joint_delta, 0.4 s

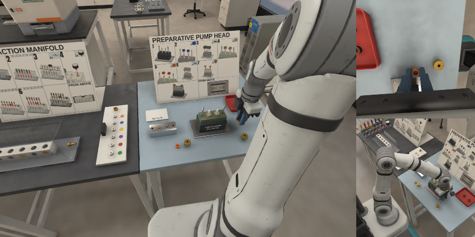R joints 26 10 122 -1 47 -117, 426 -179 904, 0 -1 -100, -100 -4 0, 17. Torso joints 393. Camera 2 139 1423, 67 -9 -74, -14 -99 0

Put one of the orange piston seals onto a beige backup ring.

R449430444501626549496
